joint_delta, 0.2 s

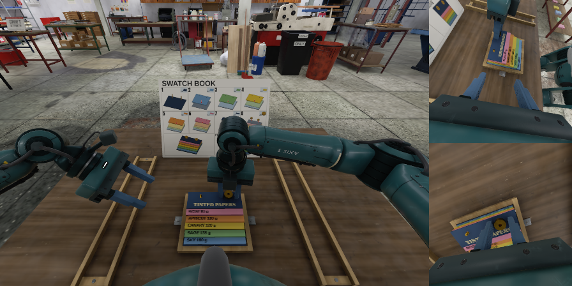R joints 75 23 -81 107 -103 98 89, 392 -41 64, 0 -1 -100, -12 -99 1, 33. L joints 33 68 -33 124 -72 70 -48, 356 172 127, 1 -70 -71, -100 0 -1, 62. Torso joints 399. Base. Head 0 39. Camera 115 0 477, 77 0 -64, 0 -100 0

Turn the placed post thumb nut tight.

R516502483497513485226500 B500500500
